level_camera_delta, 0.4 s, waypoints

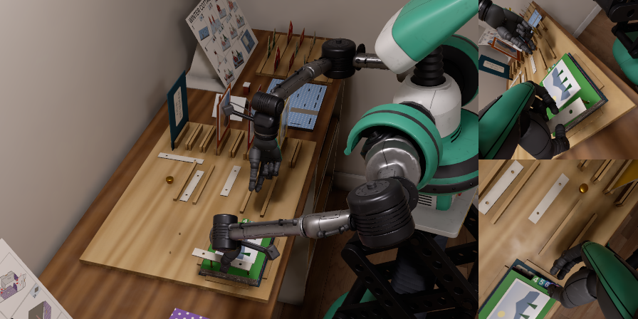R 41 1006 1238, -19 71 -68, 19 71 68, 14, tips 15 32 124, 24 62 125, 6 61 125, -10 40 66, -21 39 59. L -22 1038 999, -20 98 6, -28 0 -96, 9, tips 17 -29 107, 18 -62 108, 6 -45 66, -10 -42 59, -22 -41 53. Base. Camera 1923, 0 60 80, 100 0 0

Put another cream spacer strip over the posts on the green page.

R504480513500500500501t499500500i500500500m500500500r500500500l501500499 L517507513499500496497t500499499i501503499m500500500r500500500l500500500 B500500500
